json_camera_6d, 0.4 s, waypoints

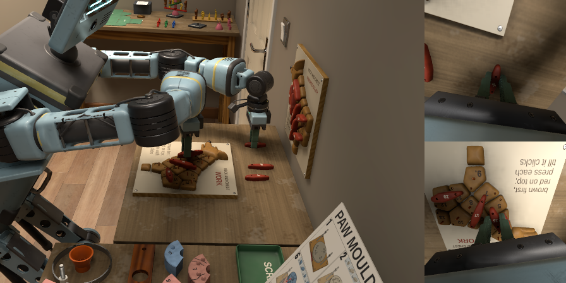R -77 27 1291, -6 87 48, -26 -48 84, 19. L 137 3 1451, -5 88 47, -7 -48 88, 19. Camera 695, 6 -88 -47
{"right": {"position": [-0.077, 0.027, 1.291], "rotation": [-0.963, 0.077, -0.257, -0.262, -0.478, 0.838], "gripper": 0.019}, "left": {"position": [0.137, 0.003, 1.451], "rotation": [-0.996, -0.013, -0.088, -0.071, -0.476, 0.877], "gripper": 0.019}}

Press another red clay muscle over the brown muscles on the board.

{"right": {"position": [-0.078, 0.029, 1.292], "rotation": [-0.963, 0.077, -0.257, -0.262, -0.478, 0.838], "gripper": 0.000}, "left": {"position": [0.137, 0.003, 1.451], "rotation": [-0.996, -0.014, -0.089, -0.071, -0.476, 0.877], "gripper": 0.000}}
